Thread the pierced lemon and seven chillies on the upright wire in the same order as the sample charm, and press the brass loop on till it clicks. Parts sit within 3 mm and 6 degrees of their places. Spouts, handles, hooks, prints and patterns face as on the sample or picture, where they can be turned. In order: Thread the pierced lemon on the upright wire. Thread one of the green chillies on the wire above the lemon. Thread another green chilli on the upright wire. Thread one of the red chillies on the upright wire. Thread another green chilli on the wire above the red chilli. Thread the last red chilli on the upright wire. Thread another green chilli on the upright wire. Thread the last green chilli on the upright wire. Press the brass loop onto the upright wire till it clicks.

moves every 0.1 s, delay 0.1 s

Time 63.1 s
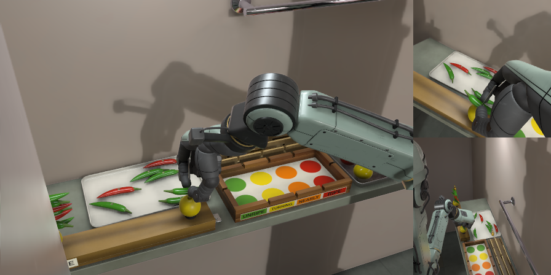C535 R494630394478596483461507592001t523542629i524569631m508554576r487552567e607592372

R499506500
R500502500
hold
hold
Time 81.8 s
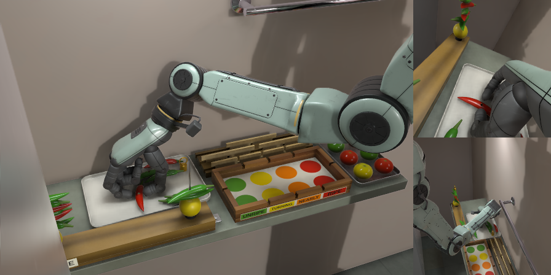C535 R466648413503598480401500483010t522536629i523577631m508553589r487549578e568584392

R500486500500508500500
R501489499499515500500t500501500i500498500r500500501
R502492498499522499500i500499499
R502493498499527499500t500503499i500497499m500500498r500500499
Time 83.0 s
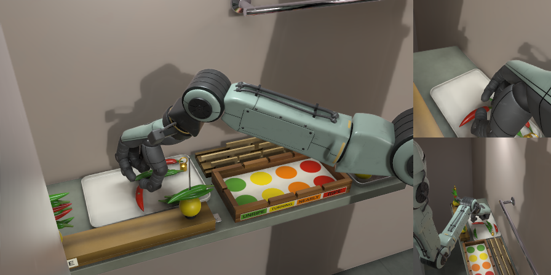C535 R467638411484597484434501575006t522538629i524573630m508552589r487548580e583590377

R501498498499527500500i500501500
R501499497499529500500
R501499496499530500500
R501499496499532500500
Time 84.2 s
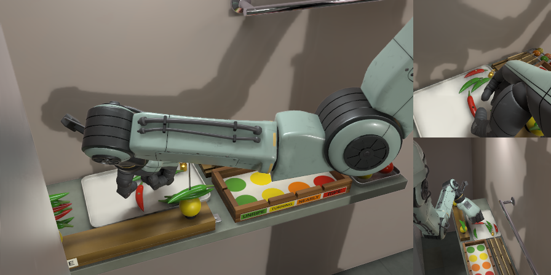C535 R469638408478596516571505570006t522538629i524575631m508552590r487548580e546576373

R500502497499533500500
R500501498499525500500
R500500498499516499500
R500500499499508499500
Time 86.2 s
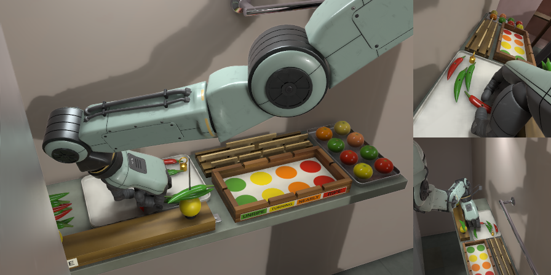C535 R467648412483596524596511524002t522541629i524572631m508552590r487548580e527560379

Rt500503500i501495500
Rt500499499i500498499m500500499r500500499
Rt500502498i500497498m500500497r500500497
R500501500t501505496i501495496m500499496r500500496
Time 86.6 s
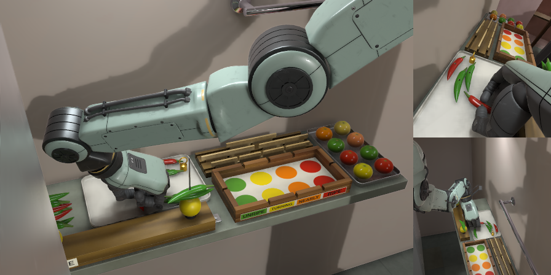C535 R467648412483596524596511524000t522541629i524569631m508552590r487548580e527560379

Ri501496497m500500496
Rt501507497i501494497m500500496r500500496
Rm501500496
Ri501494498m501500496r500500497
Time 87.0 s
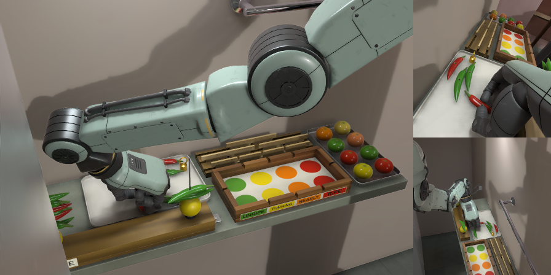C535 R467648412483596524596511524000t523542628i524569630m508552584r487549575e527560379

Rm500500496r500501497
R500499500
R501493498i501494497m500500496r500501497
R502487496500499500500
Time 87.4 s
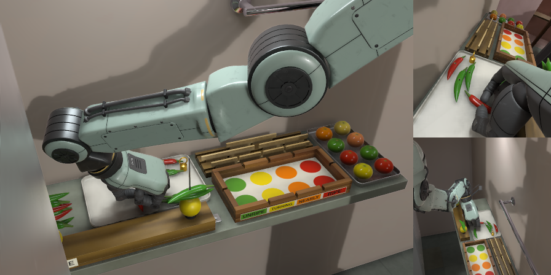C535 R467648412483596524596511524000t523542628i524569631m508552580r487549572e528561378

R503483495500495500500m500501497r500501497
R505481495500490500500
R506482495500487500500
R507483495501485500500t500506498m500501499r500501499
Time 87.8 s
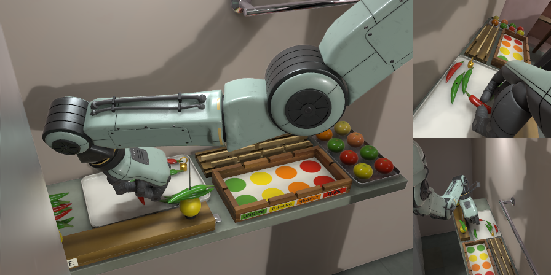C535 R469640409481596522593511535000t523542628i524569631m508553577r486550568e538570376

R508483496501483500500
R508484496501482500500
R507486496501481499500
R507487497501481499500
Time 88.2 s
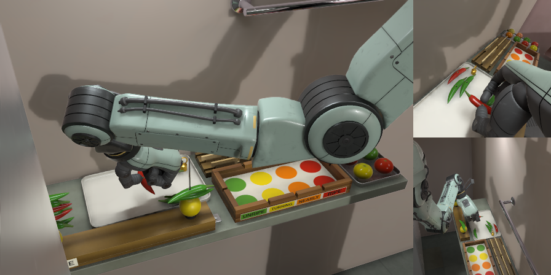C535 R472632407476596516581511558001t523542629i524569631m508554576r486551568e550578373

R507487497500482500500
R507488497500482500500
R507488497501482500500
R507488497501482500500
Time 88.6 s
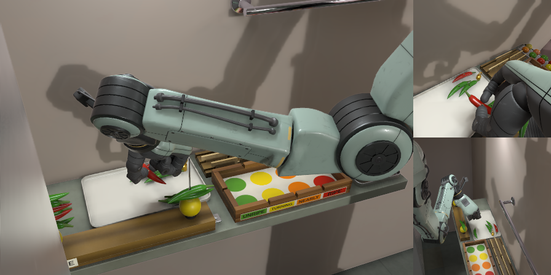C535 R475627406472596509561510578001t523542629i524569631m508554576r486551568e561584372

R506488497501482500500
R506488498501482500500
R507488497500482500500
R507489497500482500500
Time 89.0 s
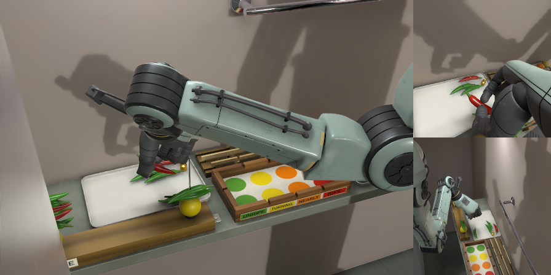C535 R478621404471596502537509592001t523542629i524569631m508554576r486551568e571587372

R506489497500483500500
R506488497500483500500
R506488498501482500500
R507488498501482500500
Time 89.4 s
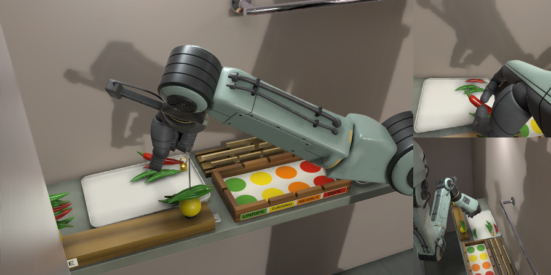C535 R481616402472596494510509599001t523542629i524569631m508554576r486551568e579590373

R507488497500482501500
R507488496500482501500
R508488496500482500500
R509488495500482500500
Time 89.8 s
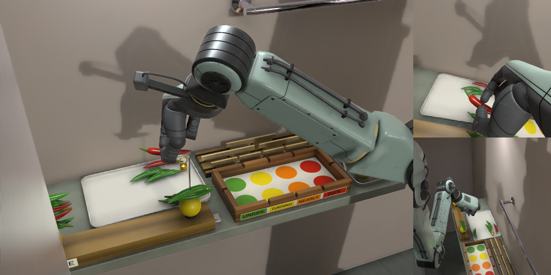C535 R484610400474596487482508598001t523542629i524569631m508554576r486551568e587591373

R511490494500483500500
R515490491500484500500
R517492489500486500500
R515497490
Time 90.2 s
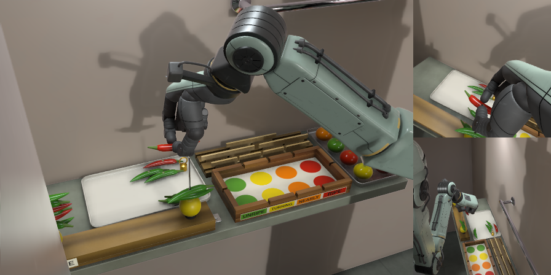C535 R490605397479596481457508590001t523542629i524569631m508554576r486551568e595592373

R511501492500498500500
R506502496
hold
hold
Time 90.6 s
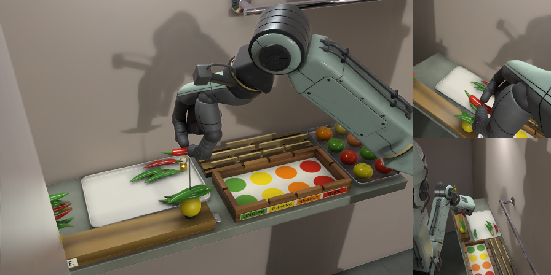C535 R494605394479596481453507588001t523542629i524569631m508554576r486551568e598592372

R500501500499500499500
R500502500498500498500
R500505500498500497500
R500508500499500497500
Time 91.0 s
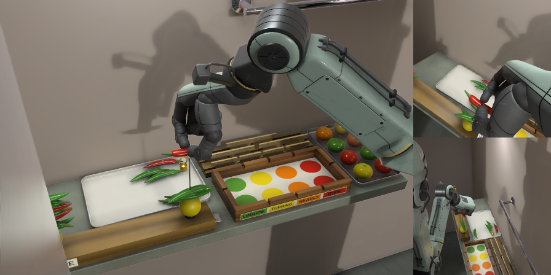C535 R494606394481596479453510588001t523542629i524569631m508554576r486551568e597592373

R500511500499500498500
R500514500
R500522500
R500529500
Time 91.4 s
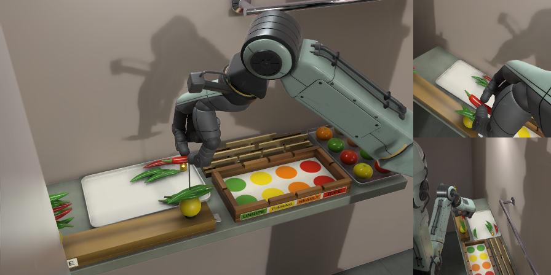C535 R494612394484596478454512588001t522542629i524569631m508554576r486551568e599592372

R500531499
R500529499
R501521500
R501512500
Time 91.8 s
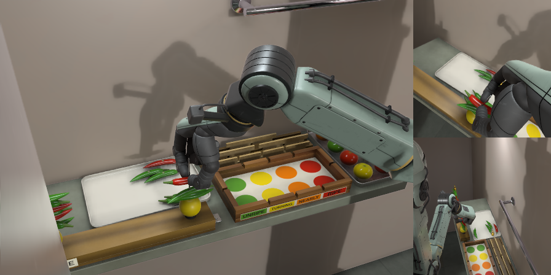C535 R494624394484596478454513588001t522542629i524569631m508554576r486551568e603592372

R500505500
hold
hold
hold
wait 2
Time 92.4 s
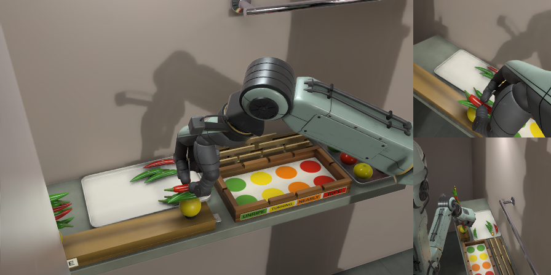C535 R494626394483596478454512588000t522542629i524569630m508554576r486551568e604592372

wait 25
R500500500t501504498i501497499
R500499500t500501500i500499500
R499499500t500499500i500501500
hold
Rt500498500i500501500
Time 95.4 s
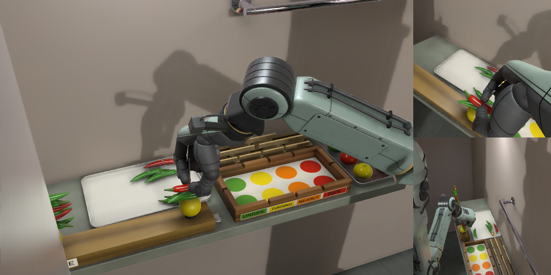C535 R494626394484596478454512588002t522541629i524570630m508554576r486551568e603592372

R501499500i500502500
R504495502t500495500i499505500
R507492506i499506500m500499506r500498505
R508490516503497497500m500498509r500499506
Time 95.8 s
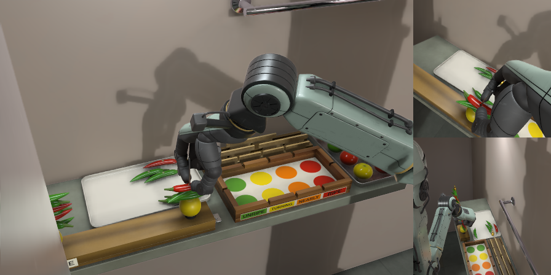C535 R496624395484596478454512588008t522537629i524574630m508553577r487551569e604592372

R506491526505493495500m500498509r500499506
R496499531507491493500m500500507r500499507
R487507532509489492500m500501505
R483512531510488492500r500499504
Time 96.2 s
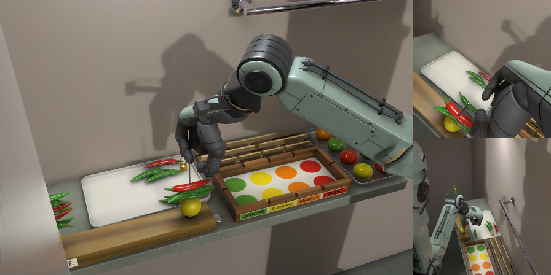C535 R495623408496599486443509582010t522536629i523577631m508552587r487549578e597592373

R482513531511489493500m500500502r500500502
R482514531511489494500
R482515530511489494500r500500501
R483519528511489495500
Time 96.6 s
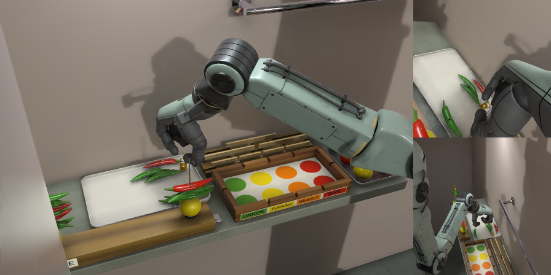C535 R488630423508600502430504571010t522536629i523577631m508552589r487549579e587591377

R485522524510491496500
R492520515506495498500
R497515505503498500500
R500508500
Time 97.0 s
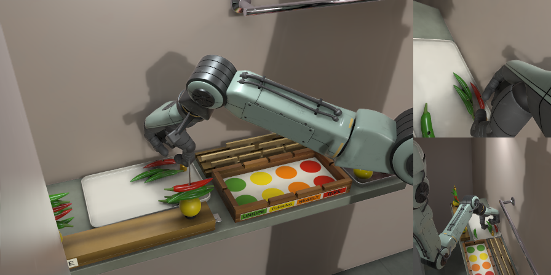C535 R484638430512598512424501565010t522536629i523577631m508552589r487549580e584590378

hold
hold
R500507500
R500514500
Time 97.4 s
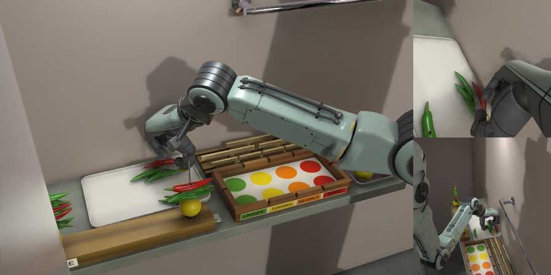C535 R484640430511598513424500565010t522536629i523577631m508552589r487549580e584590378

R501515499
R500513499500500501500
R499509497
R498506493
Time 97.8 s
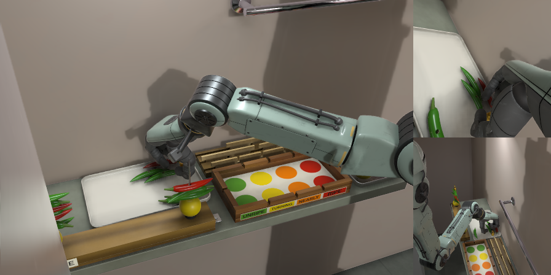C535 R484646430511599513424500565010t522536629i523577631m508552589r487549580e585591378

R496503489
R495501486
R494501484
R493501483
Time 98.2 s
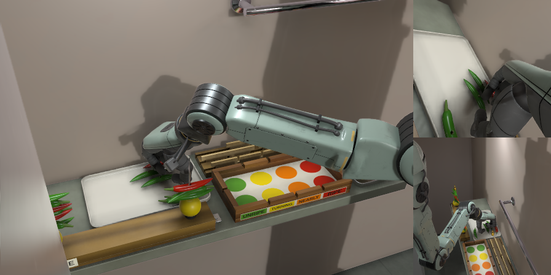C535 R482646424510599513424499565010t522536629i524576630m508552589r487549580e584591377

R494501484i500501501
R495500485t500502500i500499501
R497492491499501500500t500501499i500499500
R499484498499504501500t500503499i500497499m500500498r500500498
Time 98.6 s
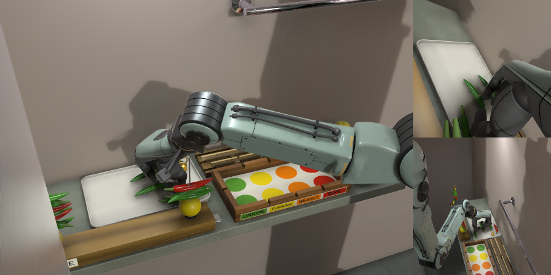C535 R479645418510599513424499565008t522537629i524576631m508552589r487549580e583590376

R500483501497511502500t501506498i501495498m500500496r500500496
R500486501496517504500i501495498
R500490501496520505500t500500501i500500501m500500502r500500502
R499492500496522505500t500498501i500500501r500500503
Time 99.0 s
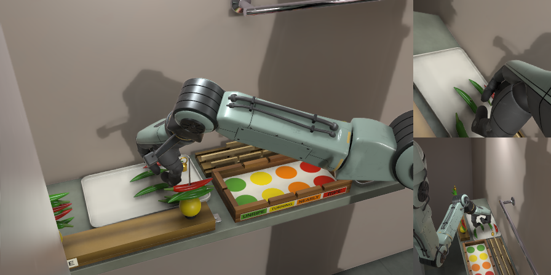C535 R479638418507600506442499581001t523542627i524572629m508552586r487549577e581590376

R499495500496522506500t499497501i499503501m500500503
R500498501497522506500m500501501r500500501
R501500501497522506500
R501500500498521507500
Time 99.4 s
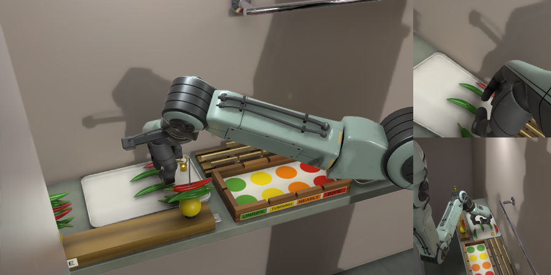C535 R479637418498600499473500596006t522539628i524574630m508553589r487549580e577589376

R500502499499521506500
R500503500499519506500
R500503500500514504500
R501501500500509502500
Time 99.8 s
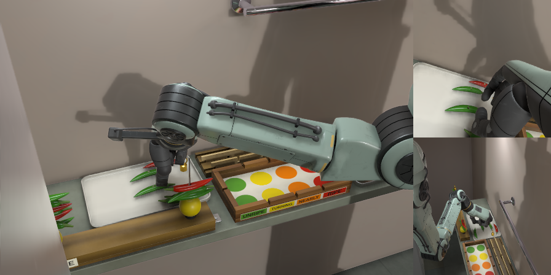C535 R479638418488599500501500600006t522539628i524575630m508553589r487549580e575588376

R500500500500504501500
hold
hold
hold
R501500500500497501500
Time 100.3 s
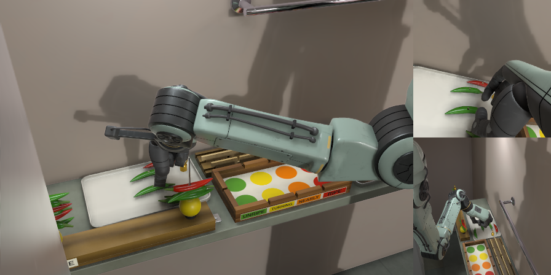C535 R479638418487599501504500600006t522539628i524575630m508553589r487549580e574588376

R501501501499494502500
R501502503498489503500
R501502504498485505500
R502502504498483505500
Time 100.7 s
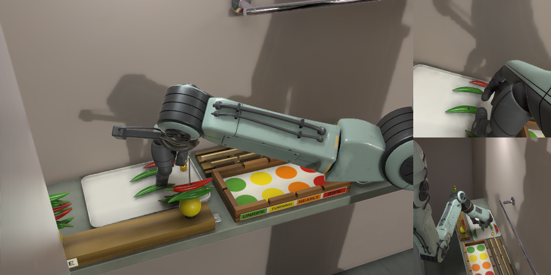C535 R479639418484599497491502600006t522539628i524575630m508553589r487549580e581590376

R502502504497482505500
R500503504496482506500
R498506503496483506500
R493513499498489503500
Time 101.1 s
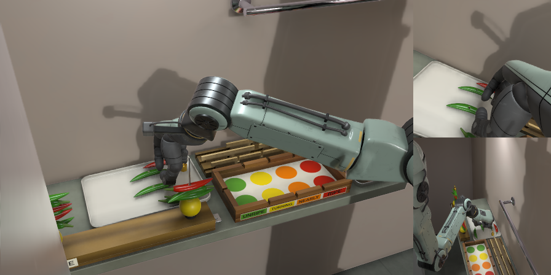C535 R479640420478597487464505593006t522539628i524575630m508553589r487549580e589591376

R488519496499495502500
R489518496499498501500
R494513497
R499507499
